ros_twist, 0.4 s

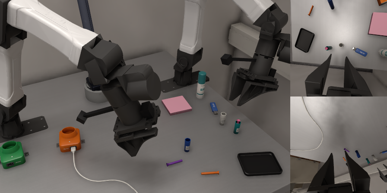R 363 -42 934, 19 36 -91, -82 57 5, 36. L 320 315 931, 17 -35 -92, -96 16 -24, 41. Camera 882 -270 1495, -72 37 -58, 45 89 -1

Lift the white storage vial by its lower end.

right_twist: {linear: {x: 0.038, y: 0.159, z: -0.038}, angular: {x: -0.24, y: -0.03, z: 0.96}}
right_gripper: {position: 0.028}
left_twist: {linear: {x: -0.017, y: -0.002, z: -0.022}, angular: {x: -0.27, y: 0.30, z: 0.58}}
left_gripper: {position: 0.034}
